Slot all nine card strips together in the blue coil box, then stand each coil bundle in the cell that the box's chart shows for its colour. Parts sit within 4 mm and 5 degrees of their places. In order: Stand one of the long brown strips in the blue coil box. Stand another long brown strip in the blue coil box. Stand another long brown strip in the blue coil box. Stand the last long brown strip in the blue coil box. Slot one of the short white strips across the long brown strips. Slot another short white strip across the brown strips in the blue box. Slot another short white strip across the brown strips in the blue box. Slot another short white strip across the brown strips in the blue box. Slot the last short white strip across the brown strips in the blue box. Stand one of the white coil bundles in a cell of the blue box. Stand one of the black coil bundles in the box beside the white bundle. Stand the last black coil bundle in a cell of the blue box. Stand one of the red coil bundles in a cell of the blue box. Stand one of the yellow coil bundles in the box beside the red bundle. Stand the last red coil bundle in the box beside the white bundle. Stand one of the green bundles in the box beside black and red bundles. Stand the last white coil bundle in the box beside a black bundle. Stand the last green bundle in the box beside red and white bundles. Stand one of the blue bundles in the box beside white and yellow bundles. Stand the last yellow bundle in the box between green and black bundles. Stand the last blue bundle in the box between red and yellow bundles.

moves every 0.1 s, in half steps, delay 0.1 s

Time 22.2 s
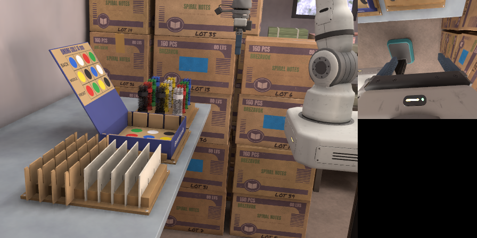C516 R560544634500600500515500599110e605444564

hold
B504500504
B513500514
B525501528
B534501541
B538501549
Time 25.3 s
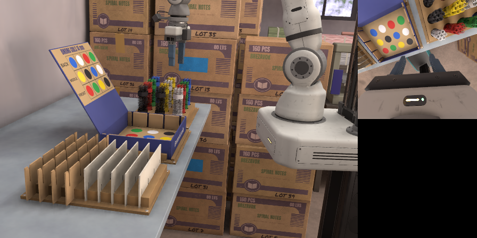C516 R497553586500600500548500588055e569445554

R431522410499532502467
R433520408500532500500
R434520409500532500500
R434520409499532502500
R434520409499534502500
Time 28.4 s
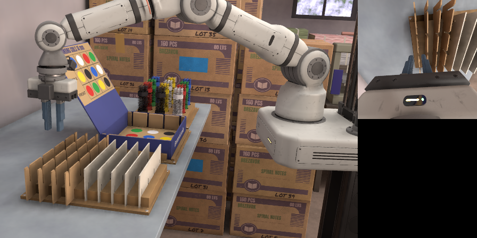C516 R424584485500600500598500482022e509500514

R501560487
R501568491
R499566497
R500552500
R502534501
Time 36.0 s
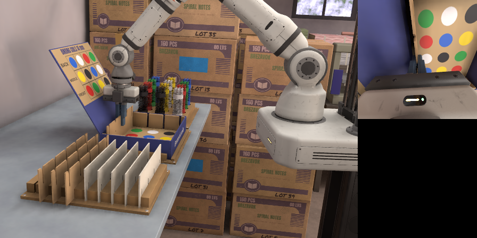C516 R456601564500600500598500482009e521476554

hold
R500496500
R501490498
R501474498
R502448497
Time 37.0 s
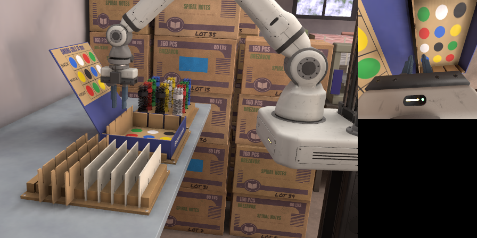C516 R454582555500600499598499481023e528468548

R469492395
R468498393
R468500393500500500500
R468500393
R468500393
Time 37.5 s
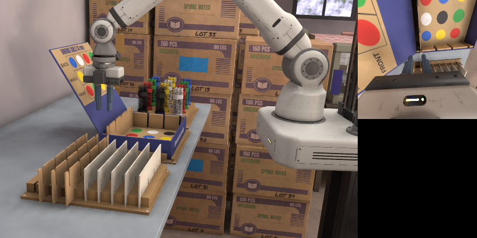C516 R445581528501600500598499481023e523473535

R468500393
R468500393
R469500391
R468502393
R471510399
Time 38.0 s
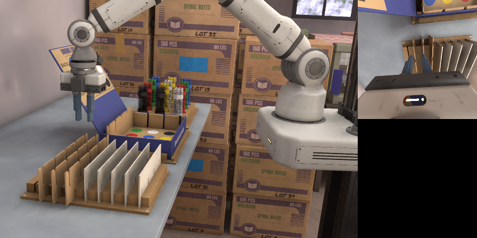C516 R437581499501600500598499481023e517483520

R475520416
R481524436
R488524462
R495518482
R499510494
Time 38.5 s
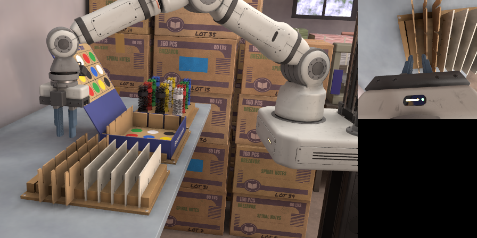C516 R432586482501600500598499481023e513494512

R500504500
hold
hold
R500500500
hold
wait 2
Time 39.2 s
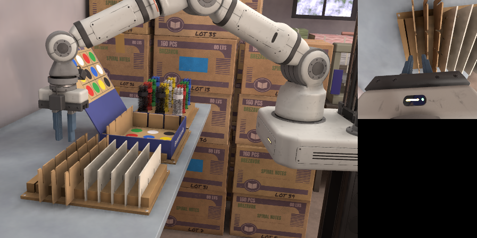C516 R432587482501600500598499481023e513494512

R502512501
R502530501
R502550501
R500562500
R500556500
R500538500
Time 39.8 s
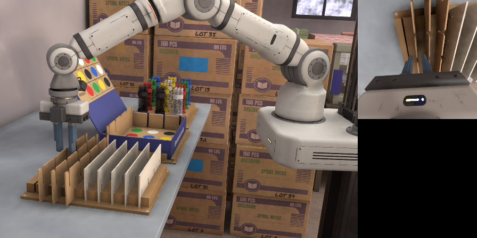C516 R432598482501600500598499481023e510500511

R502518501
hold
R500500500
R501500498500500500478
hold
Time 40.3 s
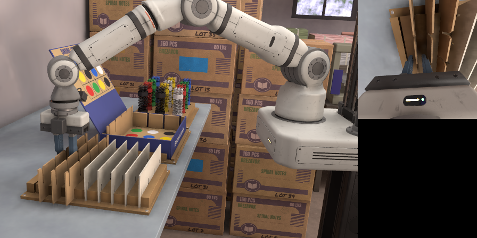C516 R432602482501600500598499481022e510501511

R500498500
hold
hold
hold
hold
hold
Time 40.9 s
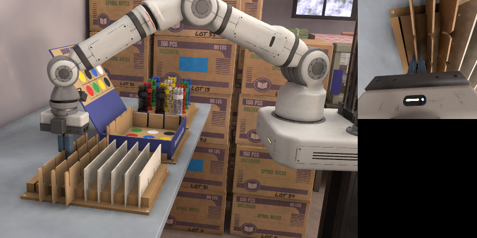C516 R432602482501600500598499481003e510501511

hold
R501490498
R503476499
R502452501
R504432505
R509414513
R513408525
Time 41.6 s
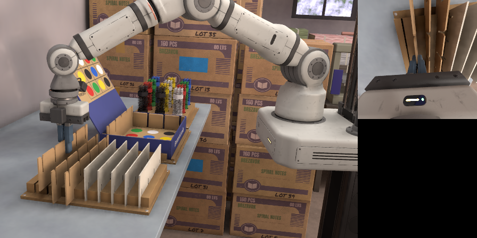C516 R432591482501600499598499482003e513493513

R522418544
R531438564
R540460579498500499500
R544478589497500501500
R545492594
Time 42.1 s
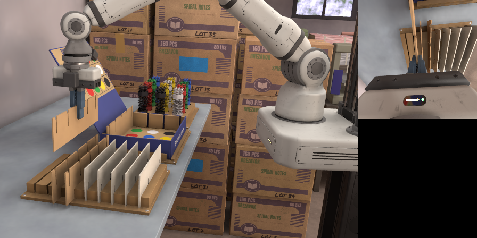C516 R440574497500600498598499481003e523476523

R546498595498500499500
R546500595498500499500
R546500595
R546500595
R546500595497500501500
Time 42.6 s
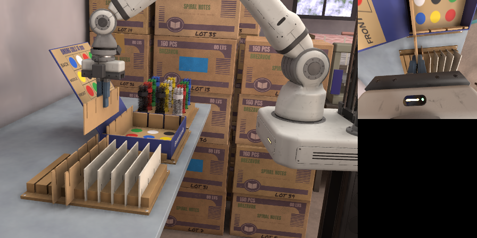C516 R452574523500600497598499482003e531465536

R546500595
R546500595
R548500594500500500500
R546504593498500499500
R541510582
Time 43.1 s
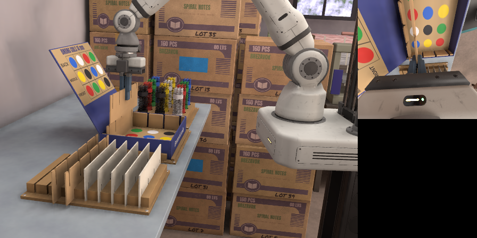C516 R464574548499600494598500482003e540458548

R532516565
R521516542500500500500
R511514524
R505510510
R501506503
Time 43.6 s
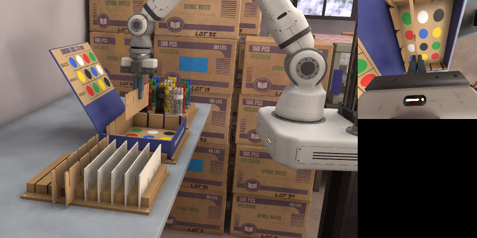C516 R470578561500600493598499482003e541458553

hold
hold
hold
R500512500
R499524502
R499530502
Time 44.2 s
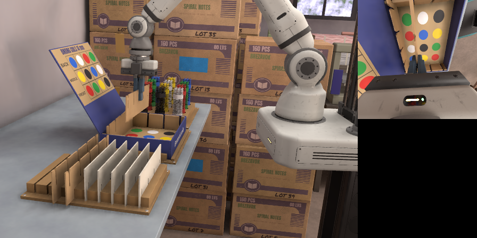C516 R470580561500600494598499482003e539459553

R500530500502500501500
R502526501
R502520501
R501516506
R501518506
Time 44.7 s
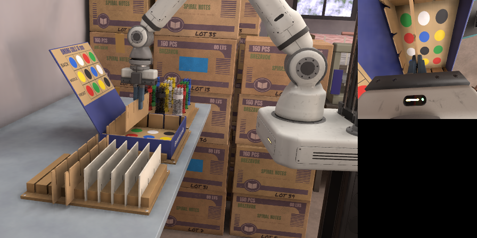C516 R470587561499600494598500481003e536462553

R501522503501500498500
R500530500504500498500
R499540497506500499500
R499548494507500500500
R500548496506500499500
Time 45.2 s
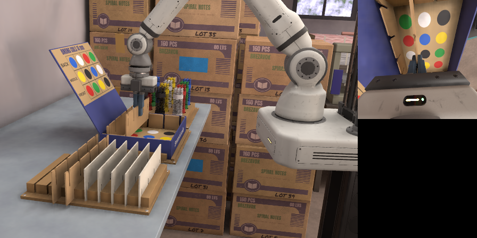C516 R471594561500600498598499481003e531466553

R499540497
R500532500
R500524500
R500514500
hold
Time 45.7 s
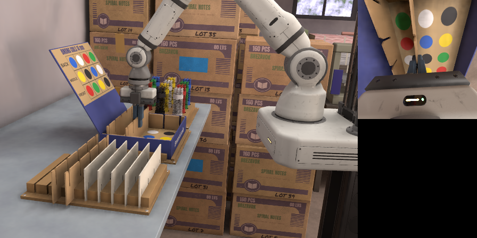C516 R471601561501600500598499481003e527469553

hold
R497500501
hold
hold
hold
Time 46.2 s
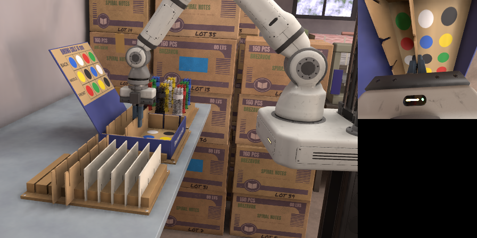C516 R470601561501600500598499481003e527469553

R500500500500500500510
hold
hold
hold
hold
R501496498
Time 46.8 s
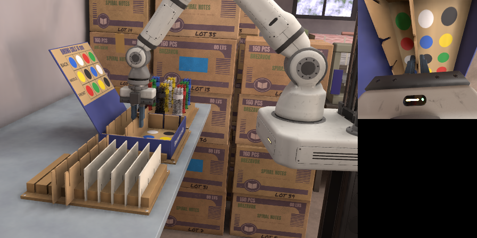C516 R470601561501600500598499481013e527469553

R501490498502500501510
R500470496
R499446490
R493438474
R484442454
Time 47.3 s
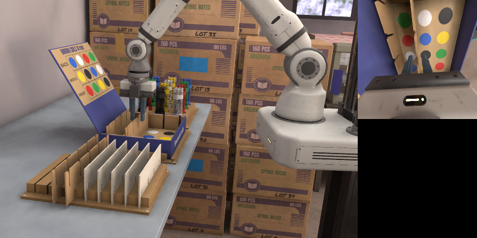C516 R470592558500600500598500481023e532464551

R473462431
R465482412
R463496401
R463500401
R463500401497500501500
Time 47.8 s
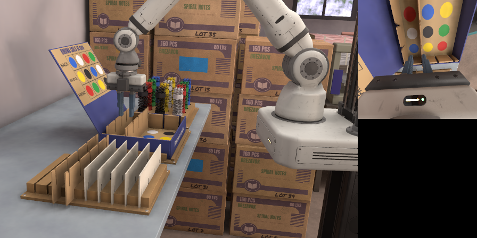C516 R461587536501600501598499481023e530466539

R463500401
R463500401
R463500401
R463500401
R463500401
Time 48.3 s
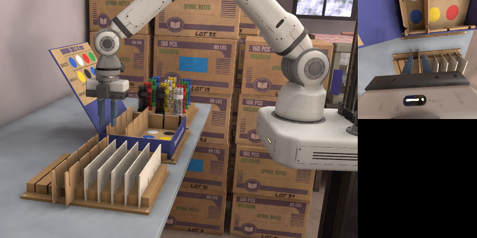C516 R451587510501600500598499481023e524473527

R461498400
R463498401
R466500410
R471500423
R478500441
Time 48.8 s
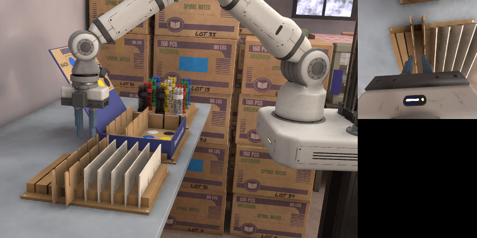C516 R442587485501600500598499481023e519484514

R486500463
R492500483
R497500493
R501502498
R502502501
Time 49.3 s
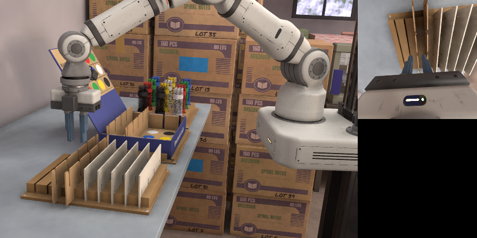C516 R440587480501600500598499481023e518487512

hold
hold
hold
R500512500
R502528501
R502550501
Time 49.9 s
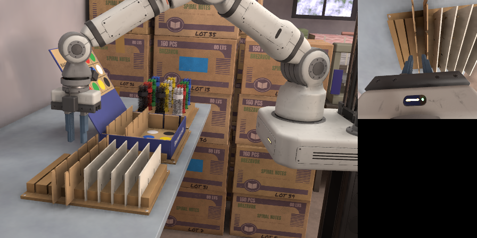C516 R440589480500600500598499481023e517488511

R500562500
R500556500
R500538500
R500518500
hold
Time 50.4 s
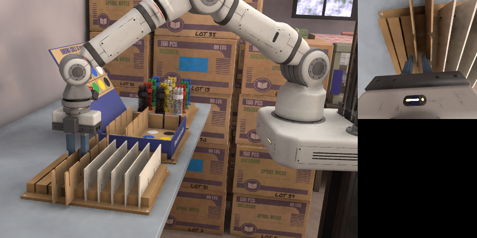C516 R440601480501600500598499481023e514494510

hold
R500498500500500500478
hold
hold
hold
